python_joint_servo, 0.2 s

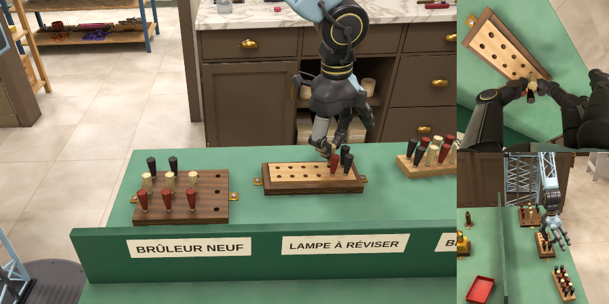R joints -6 64 2 67 0 44 -42, 920 107 91, 8 4 -100, 66 75 9, 15, tips 0 -21 176, 30 110 167, 0 17 178, -30 110 167. Torso joints 671. Base. Camera 746 -587 574, -7 81 -59, 100 6 -4
arm.servo_j([-0.096, 1.121, 0.031, 1.171, 0.008, 0.764, -0.741])
arm.gripper.move(0.015)
arm.move_thumb(0.000, -0.021, 0.176)
arm.move_index(0.030, 0.110, 0.167)
arm.move_middle(0.000, 0.017, 0.178)
arm.move_ring(-0.030, 0.110, 0.167)
torso.move(0.671)
base.move(0.000, 0.000, 0.000)

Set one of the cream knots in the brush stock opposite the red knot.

arm.servo_j([-0.096, 1.123, 0.031, 1.173, 0.007, 0.760, -0.741])
arm.gripper.move(0.000)
arm.move_thumb(0.000, -0.019, 0.175)
arm.move_middle(0.000, 0.014, 0.176)
